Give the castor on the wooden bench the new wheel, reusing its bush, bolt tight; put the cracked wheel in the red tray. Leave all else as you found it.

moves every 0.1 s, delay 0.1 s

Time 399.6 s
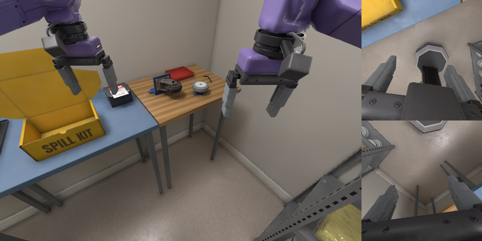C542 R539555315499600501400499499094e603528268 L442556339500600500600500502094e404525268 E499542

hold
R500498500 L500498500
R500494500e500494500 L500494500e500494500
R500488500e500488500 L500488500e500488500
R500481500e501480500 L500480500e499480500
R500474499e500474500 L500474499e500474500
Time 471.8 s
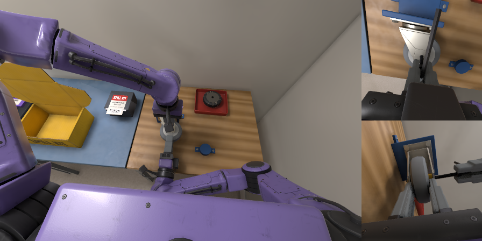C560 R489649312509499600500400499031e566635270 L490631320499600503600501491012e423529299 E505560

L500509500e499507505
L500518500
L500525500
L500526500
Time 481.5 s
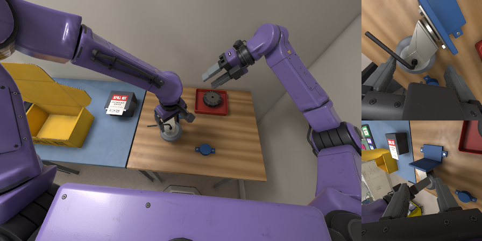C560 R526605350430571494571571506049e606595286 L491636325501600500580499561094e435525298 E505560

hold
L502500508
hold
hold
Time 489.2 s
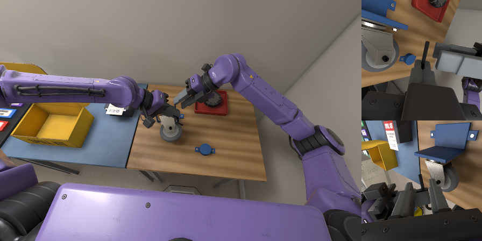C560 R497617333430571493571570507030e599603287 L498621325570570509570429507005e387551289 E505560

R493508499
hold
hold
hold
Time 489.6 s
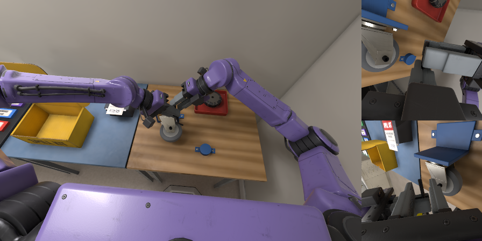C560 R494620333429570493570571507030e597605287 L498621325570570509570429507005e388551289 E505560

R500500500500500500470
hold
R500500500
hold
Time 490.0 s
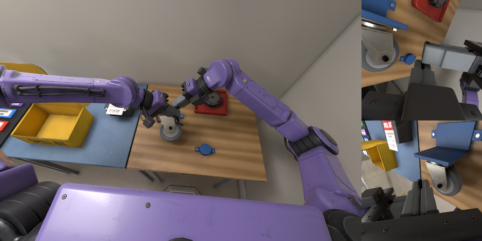C560 R494620333429570493570571507006e597605287 L498621325570570509570429507005e387551289 E505560

hold
hold
L499499500500500500535
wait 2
L500500500
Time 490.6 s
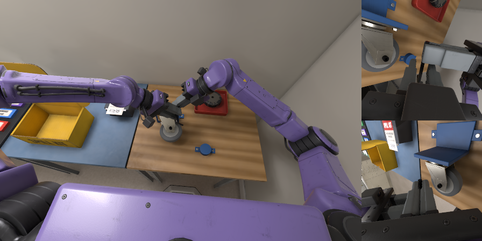C560 R494620333429570493570571507006e597605287 L498621325570570509570429507038e387551289 E505560

L497496499
L490489498
L481480497
L472473496
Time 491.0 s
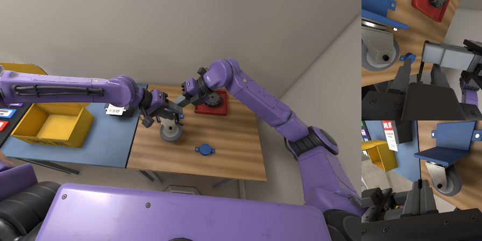C560 R494620333429570493570571507006e597605287 L497620324570570509570429507040e386551288 E505560

R499500499502496500500 L470471495
R499501500505489501500 L473474496
R500502501508482501500 L481481497
R502503502509478502500
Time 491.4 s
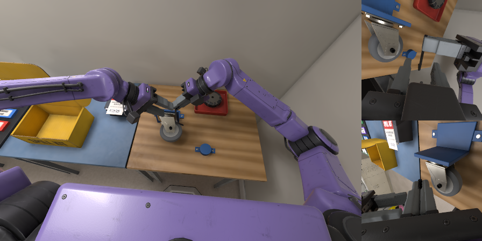C560 R494620333430570492570571511006e597605288 L488612323571570510570429507040e378554278 E505560

R504504502510477502500
R506504501510477502500
R507503500510477502500 L500499500
R508503499510477502500
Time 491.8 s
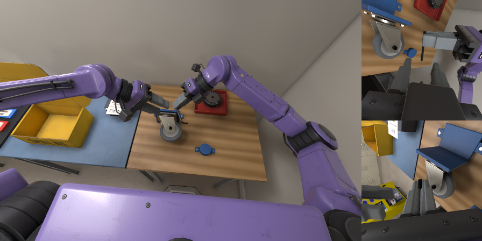C560 R495621333431570482563570534006e595602290 L485609323570570509570429507040e376555274 E505560

R508503498510476502500
R509503499510477502500
R510503499510477502500
R511503499511477501500
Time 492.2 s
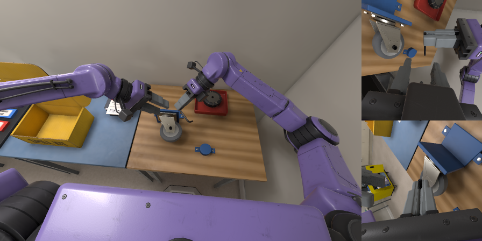C560 R497622333436572473549566557006e594599293 L485609323570570509570429507040e376555275 E505560

R512503498511477501500
R512503498511476501500
R512503498511476502500
R511503498510476502500e496490505
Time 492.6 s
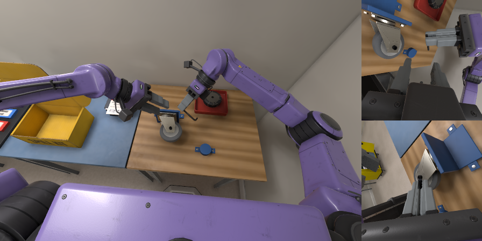C560 R501623333443574466532559575006e593594294 L485609323570570509570429507040e376555274 E505560

R511503499511477501500e496490505
R511503499511477501500
R511503499511477501500
R511504499510477501500
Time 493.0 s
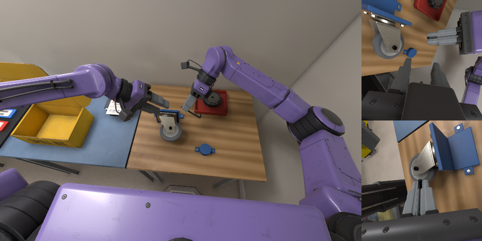C560 R505625332451578461509549587006e592591296 L485609323570570509570429507040e376555274 E505560

R511503500510477501500
R511504501511477501500
R511503501511477500500
R510504501511477500500
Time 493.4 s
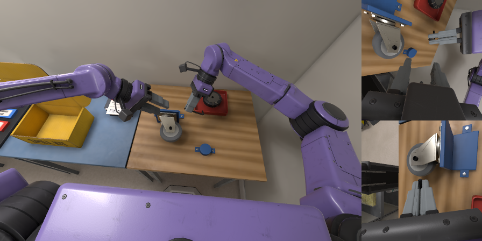C560 R508626332460582459486539591006e591587298 L485609323570570509570429507040e376555274 E505560

R509503501511477500500
R509504502511477500500
R509503502511476500500
R509503503511476500500
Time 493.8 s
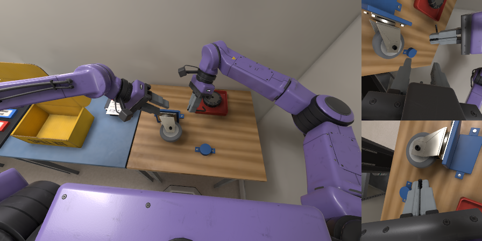C560 R511627332470587460463528589006e591582299 L485609323570570509570429507040e376555274 E505560

R508503503510476500500
R508503504511477500500
R507503504511477499500
R507504504511477499500
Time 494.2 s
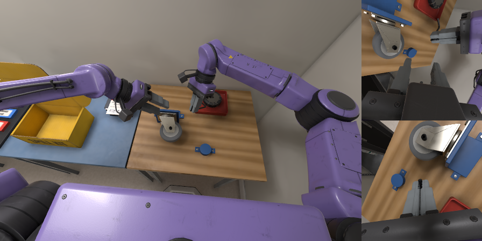C560 R514628334480591464441518578006e590578300 L485609323570570509570429507040e376555274 E505560

R507504505511477499500
R506504505511477499500
R506503505511477499500
R506503506511477499500
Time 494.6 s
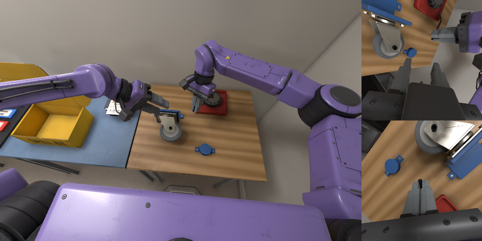C560 R516629335489595472423509562006e589575300 L485609323570570509570429507040e376555274 E505560

R506503505511477499500e503494500
R506503506511477499500e504497499
R507503506512478499500e505496498
R507503506512477499500
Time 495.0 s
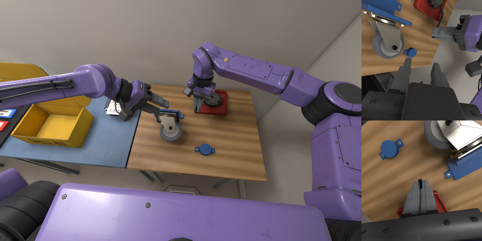C560 R518631337496598482409504542006e590572300 L485609323570570509570429507040e376555274 E505560

R508503505512477499500
R508503504512477500500
R506502503510481500500
R504501502
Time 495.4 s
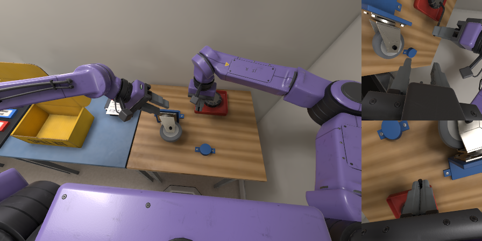C560 R520632339500600495402501518006e592571299 L485609323570570509570429507040e376555274 E505560

hold
hold
hold
hold
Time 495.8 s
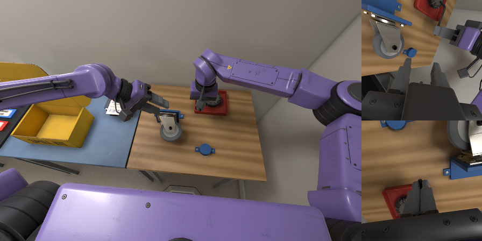C560 R521632339500600500400500508006e594570298 L485609323570570509570429507040e376555274 E505560

B499500496
B497500484
B493500467
B490500449
R503499499 L503499499 B487501437
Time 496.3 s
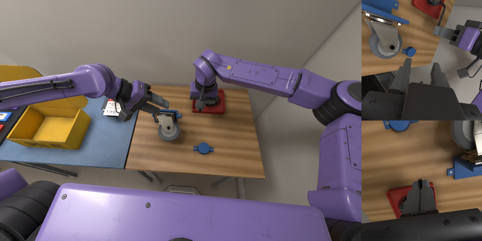C560 R521632339500600500400500508006e594570297 L486609323571570509570429507040e377555274 E505560

R503499498 B486501428
L502500499 B485501427
B486501430
B487501439
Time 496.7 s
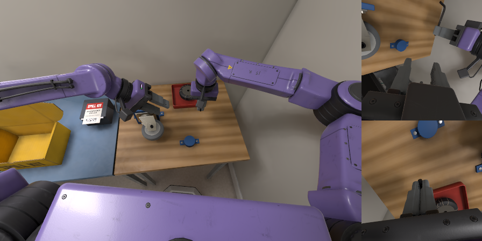C560 R521632339500600500400500508006e594570298 L486609323570570509570429507040e376555275 E505560

B490500451
B493500468
R498500501 B497500485
L498500501
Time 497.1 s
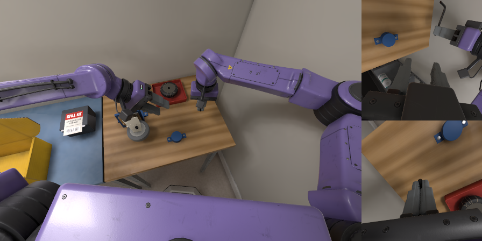C560 R521632339500600500400500508006e594570298 L486609323570571509570429507040e376555275 E505560

hold
hold
hold
hold
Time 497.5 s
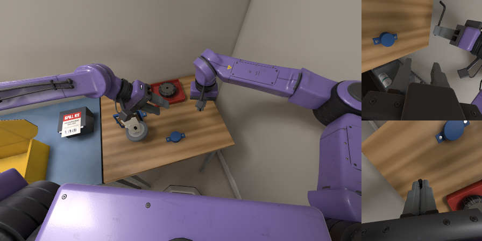C560 R521632339500600500400500508006e594570298 L486609323570570509570429507040e377555274 E505560

hold
hold
hold
R503513504500501500500
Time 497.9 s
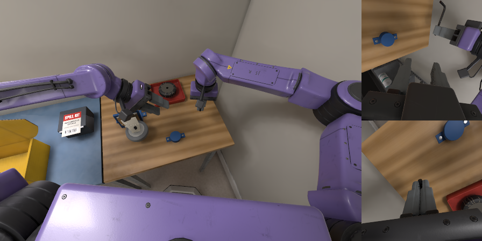C560 R521632339500600500400500508006e594570298 L485609323570570509570429507040e376555275 E505560

R506527509500502500500
R510545514500503500500
R512555519500503500500
R513559520501504500500
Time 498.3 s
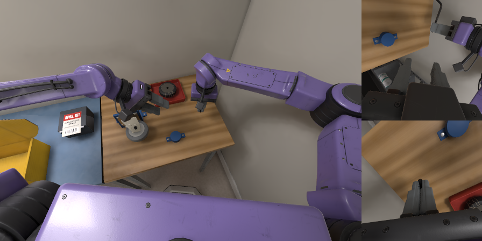C560 R523638341500600500400500509006e594573298 L485609323570570509570429507040e376555275 E505560

R512556519
R509545514501503500500
R506534509
R503523504
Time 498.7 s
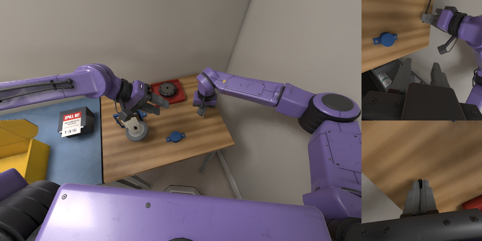C560 R526656347500600499401500513006e591581298 L485609323570570509570429507040e376555274 E505560

R502518502e499512498
R500515500e499512498
R500514500
R500510500
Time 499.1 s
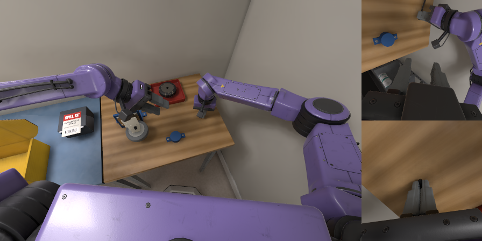C560 R527663348500600500401500514006e590585298 L485609323570570509570429507040e376555275 E505560

R500506500500500500518
R500502500
hold
hold
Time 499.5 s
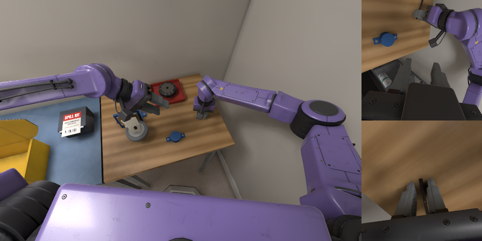C560 R527666348500600500401500514024e590587298 L485609323570570509570429507040e376555274 E505560

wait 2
R500488500
R500477500
R500465500
R500459499500500500527
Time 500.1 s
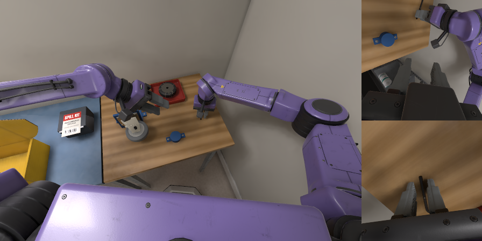C560 R527662348500600500401500514024e590586298 L485609323570570509570429507040e376555274 E505560

R500452500
R500448500
R500451500
R500459500
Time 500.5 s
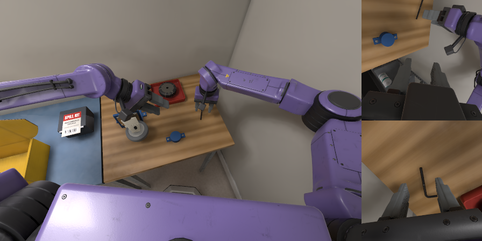C560 R527647348500600500401500514051e593578298 L485609323570570509570429507040e376555274 E505560

R500473500
hold
hold
hold
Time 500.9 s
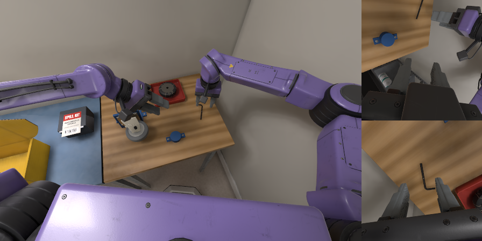C560 R527638348500600500401500514051e593572298 L485609323570570509570429507040e376555275 E505560

hold
hold
hold
hold
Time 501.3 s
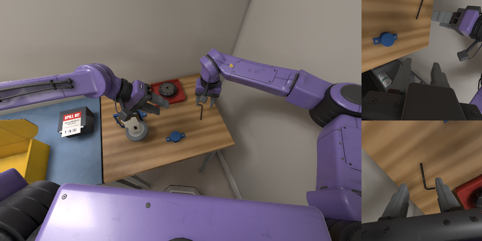C560 R527638348500600500401500514051e593572298 L485609323570570509570429507040e376555274 E505560

hold
hold
hold
hold
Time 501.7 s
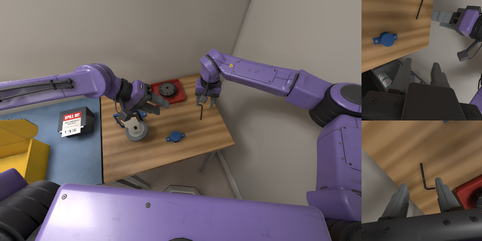C560 R527638348500600500401500514051e593572298 L485609323570570509570429507040e376555274 E505560

done
